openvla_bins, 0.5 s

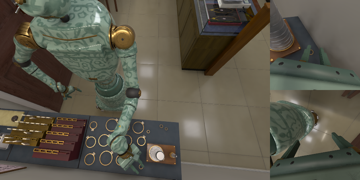R -591 40 1213, 27 31 91, -86 51 9, 110. L 22 406 634, 52 80 32, -72 60 -35, 29. Base. Camera 1650, -4 -40 -92

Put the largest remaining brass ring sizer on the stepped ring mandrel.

128 128 128 128 128 128 255 134 129 131 142 163 173 68 128 128 128
